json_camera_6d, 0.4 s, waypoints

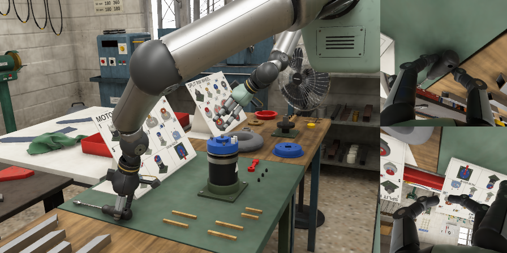R 127 -62 1396, -62 54 57, -25 55 -80, 15, tips 0 -17 129, 23 103 129, 0 15 131, -23 102 130. L -207 244 1041, -26 87 43, 0 44 -90, 51, tips 0 22 146, 23 -18 147, 0 -47 147, -23 -99 132. Base. Camera 543, -5 -96 -28
{"right": {"position": [0.127, -0.062, 1.396], "rotation": [0.747, 0.631, 0.210, -0.246, 0.554, -0.795], "gripper": 0.015, "thumb": [0.000, -0.017, 0.129], "index": [0.023, 0.103, 0.129], "middle": [0.000, 0.015, 0.131], "ring": [-0.023, 0.102, 0.130]}, "left": {"position": [-0.207, 0.244, 1.041], "rotation": [0.966, 0.233, 0.116, 0.002, 0.441, -0.897], "gripper": 0.051, "thumb": [0.000, 0.022, 0.146], "index": [0.023, -0.018, 0.147], "middle": [0.000, -0.047, 0.147], "ring": [-0.023, -0.099, 0.132]}, "base": [0.000, 0.000, 0.000]}

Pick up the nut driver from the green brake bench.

{"right": {"position": [0.126, -0.062, 1.396], "rotation": [0.747, 0.631, 0.210, -0.245, 0.554, -0.795], "gripper": 0.014, "thumb": [0.000, -0.017, 0.129], "index": [0.023, 0.103, 0.129], "middle": [0.000, 0.015, 0.131], "ring": [-0.023, 0.103, 0.129]}, "left": {"position": [-0.223, 0.184, 1.031], "rotation": [0.930, 0.328, 0.168, -0.018, 0.496, -0.868], "gripper": 0.037, "thumb": [0.000, 0.014, 0.144], "index": [0.023, -0.006, 0.143], "middle": [0.000, -0.047, 0.147], "ring": [-0.023, -0.103, 0.128]}, "base": [0.000, 0.000, 0.000]}
